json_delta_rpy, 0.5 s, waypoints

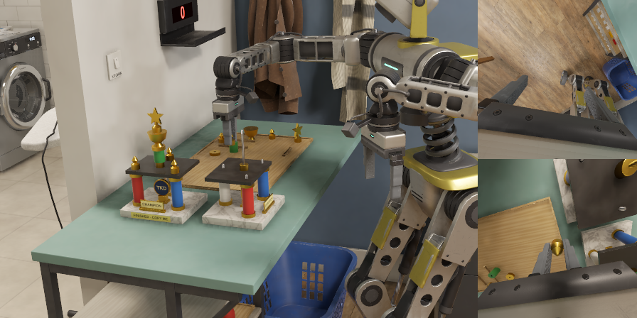R 483 -255 166, 0 0 -100, 63 78 0, 23. L 308 350 229, 0 0 -100, 0 -100 0, 110. Base. Camera 937 1616 793, -23 -91 -34, -96 26 -5

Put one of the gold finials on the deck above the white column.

{"right": {"position": {"x": 50.7, "y": 114.3, "z": 24.3}, "rotation": {"roll": -0.2, "pitch": 0.3, "yaw": 2.2}, "grip": 0.00}, "left": {"position": {"x": 0.0, "y": 0.1, "z": -0.1}}, "base": {"forward": -0.1, "left": 0.0, "turn_left": 0.0}}
